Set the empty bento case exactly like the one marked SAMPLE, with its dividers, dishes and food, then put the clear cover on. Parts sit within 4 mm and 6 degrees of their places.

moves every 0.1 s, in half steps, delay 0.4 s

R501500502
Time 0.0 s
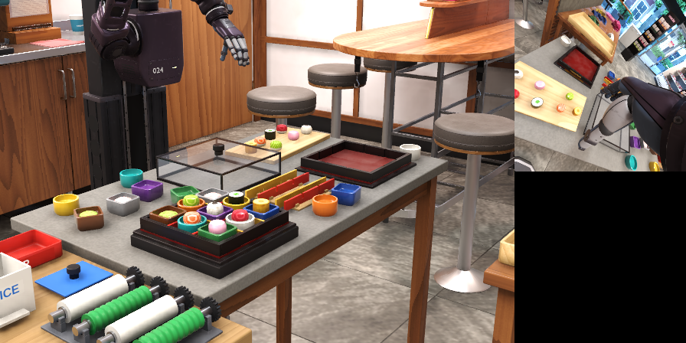C519 R482591749500600500569500428081t513490603i518589604m503590605r489590602l476588586e416522727

hold
Ri501500500r500491501l500498501
R500500503m501500500r500464495l502480506
Ri502500500m502500500r502447472l505455497
Rr502458456l506450473
Rr502482464l503470461
Rl502491470
Rl500500487
Rr500501496
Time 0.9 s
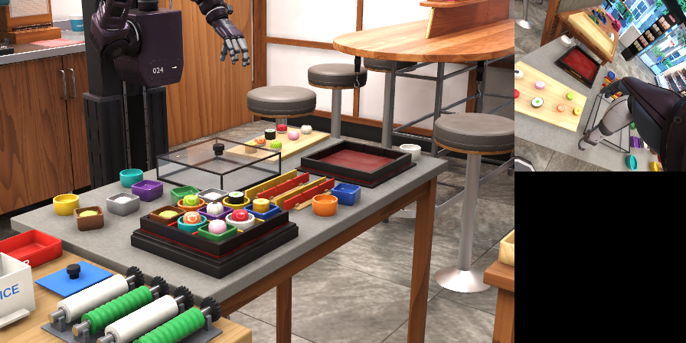C519 R482591749500600500569500428081t513490603i519589604m504590605r490551594l479563591e416522727

Rr500500498 B501500504
Rr500500498l500500499 B505498513
Rr500500499 B510497526
B515496539
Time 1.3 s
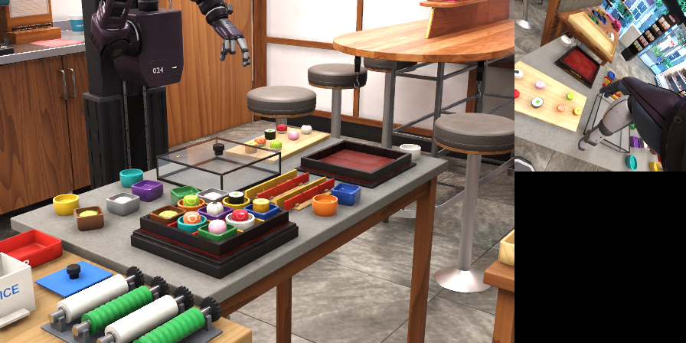C519 R482591749500600500569500428081t513489603i520589604m505590605r492533559l482532552e416522727

B519495552
B523493561
B526493568
B528493574
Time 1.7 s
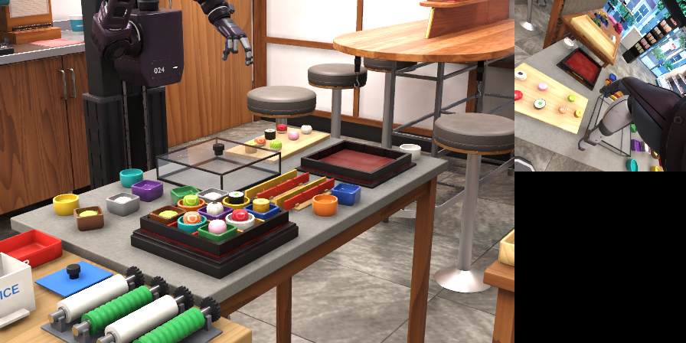C519 R485590750501600500572500431081t513489603i520589604m505590605r492533556l482532550e420522725

B529492577
B529492576
B528493574
B526494570
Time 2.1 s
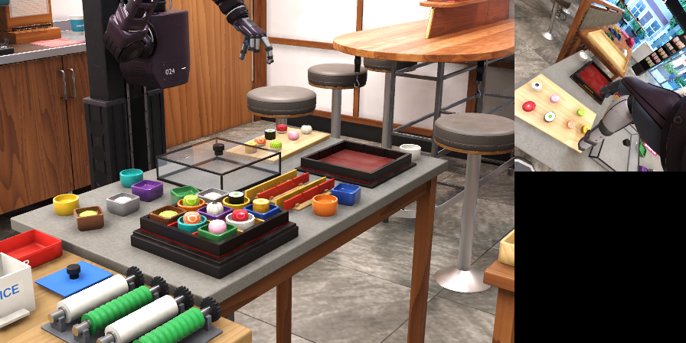C519 R500590756500600500583500444081t513489603i520589604m505590605r492533556l482532550e440522720

B524494564
B521494555
B516495544
B511496531
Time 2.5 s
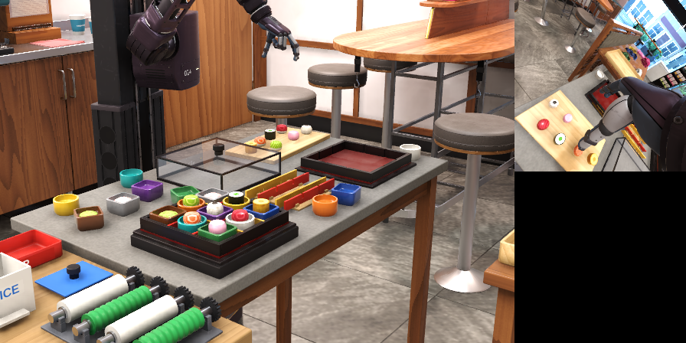C519 R517591767500600500593500464081t513489603i520589604m505590605r492533556l482532550e466522719

B507498518
hold
hold
hold
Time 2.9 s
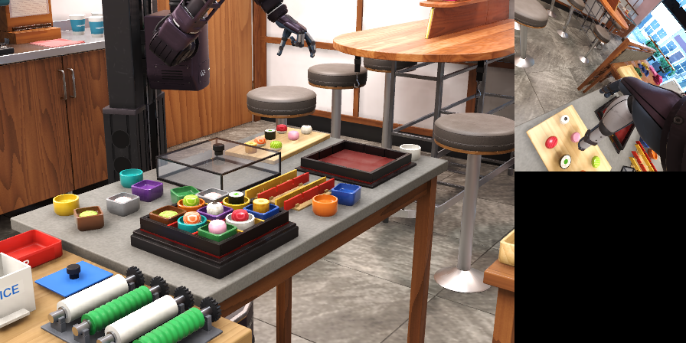C519 R529591779500600500598500480081t513489603i520589604m505590605r492533556l482532550e486522723

hold
hold
R501504486500502500500t500503501i500496501m500496500
R500510466500504500500t500512501i500485501m500488500
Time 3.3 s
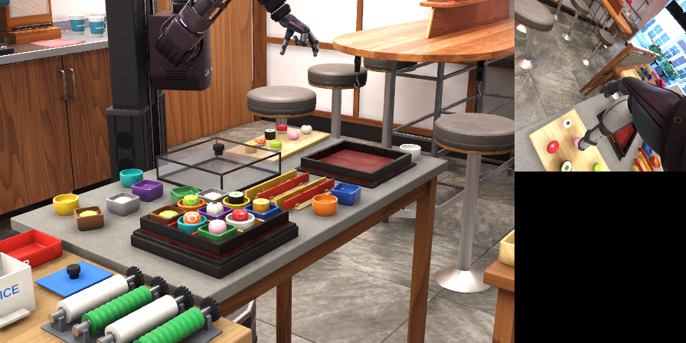C519 R530591781500600500599500484081t513489603i520589604m505590605r492533556l482532550e490522724

R499520432500508500500m500488500
R498528403500510500500t500512500i500489500m500488500
R498534382500512500500t500511500i500489500m500488500e467530404
R498538369500514500500t500513500i500489500m500488500e456538398
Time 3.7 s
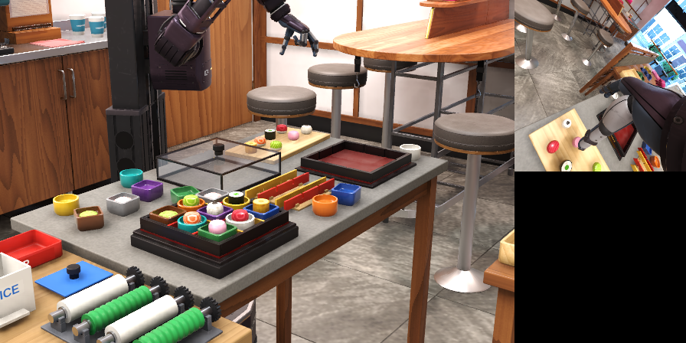C519 R530591781500600500599500483081t513490603i520588605m505589605r492533556l482532550e489522723

R498538367497514500500t500513500i500489500m500488500e449548396
R498540367497514500500t500511500i500487500m500488500e442558400
R501540367497514500500t500510500i500489500m500488500e436564405
R501538367500514500500t500510500m500495500e427568413
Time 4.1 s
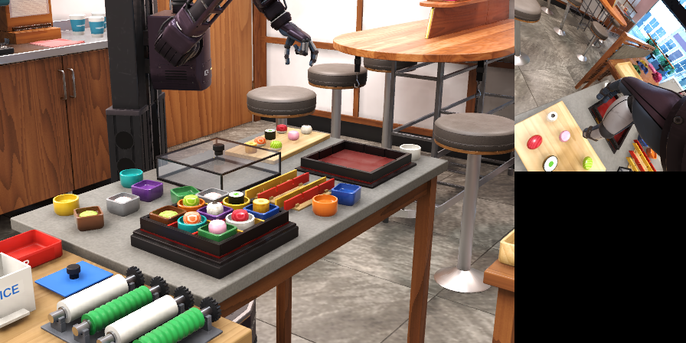C519 R530596763500600501597500477053t513505605i520570606m505572605r492533556l482532550e486527708

R501538367500514500500t500504500m500495500e423580418
R499538365498514501500t500504500e422600422
R499540365497514500500t501508497i499495498m500494498r500500499e424612434
R499540365497516500500t500502500i500500499m500499500r500501500e423608448
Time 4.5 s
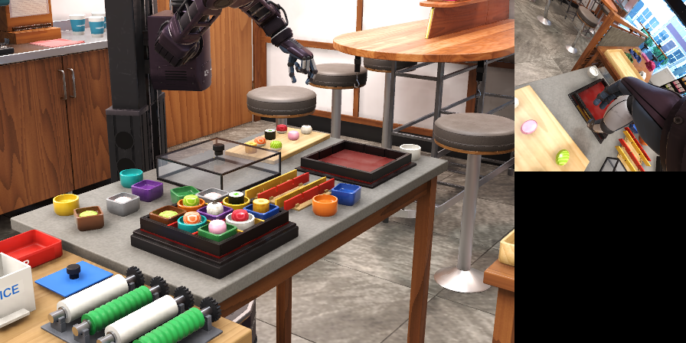C519 R530604736500600501595500468023t513520605i520555606m505557606r492533556l482532550e474538688

R498540364497516500500i500501500e430598465
R499538365499514498500e436578479
R501538364499514498500e450560488
R501538364499514498500
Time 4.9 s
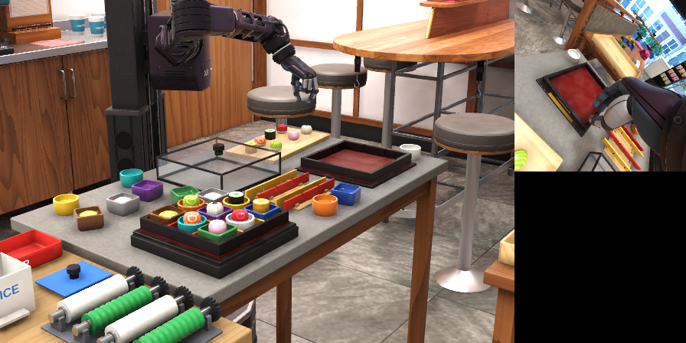C519 R530612709500600501591501460011t513527604i520551605m505551605r492533555l482532550e459556673

R499538365498516501500
R501538364499516498500
R501542367499514498500r500499500
R502548377499512498500
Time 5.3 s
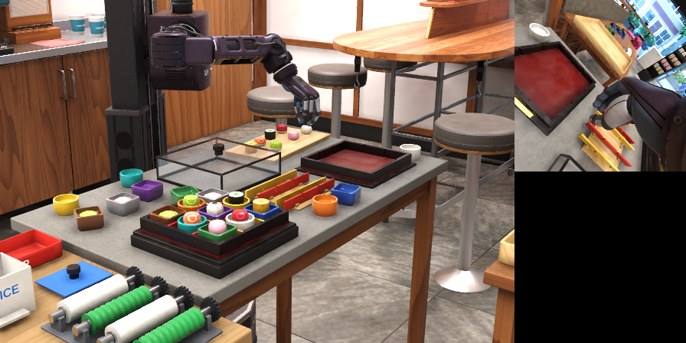C519 R530620682500600501587500451012t513527605i520552605m505552606r492534556l482532550e447572667

R502558405499510498500
R506564439499508498500
R506556473
R505542493
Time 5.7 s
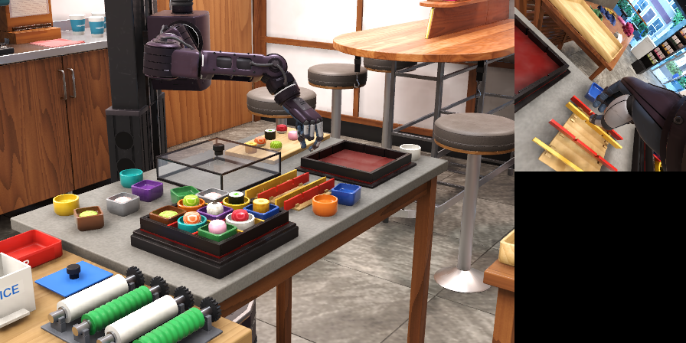C519 R530628655500600501582501442012t513527605i520552605m505552606r492534556l482532550e443576667

R501522502
R500508503
hold
hold
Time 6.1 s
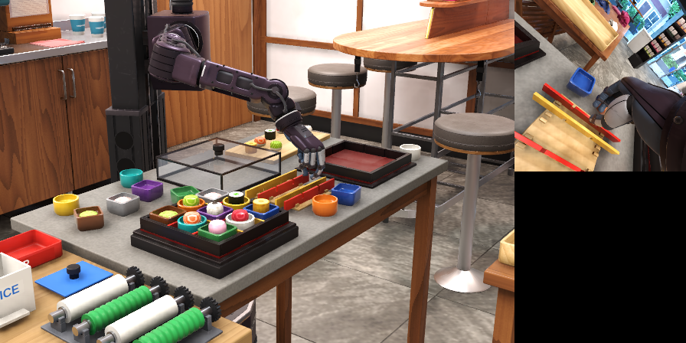C519 R530640640500600501578501438012t513527605i520552605m505552606r492533556l482532550e448577667

hold
hold
R501496504
hold
hold
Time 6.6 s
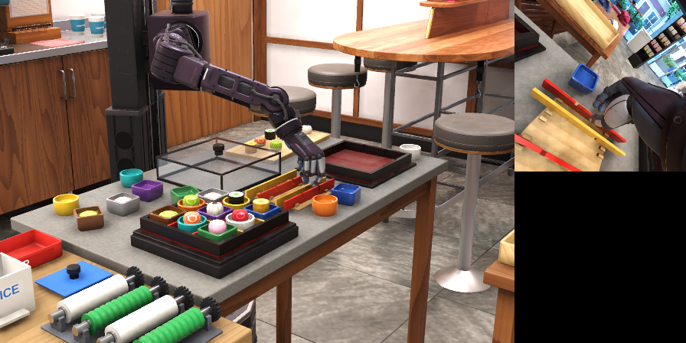C519 R530643640500600500578500438012t513527605i520552605m505552606r492533556l482532550e449578667

hold
R500510503
R500522500
R500530500e510512499
R500526500e507512499
R500516500e506510500
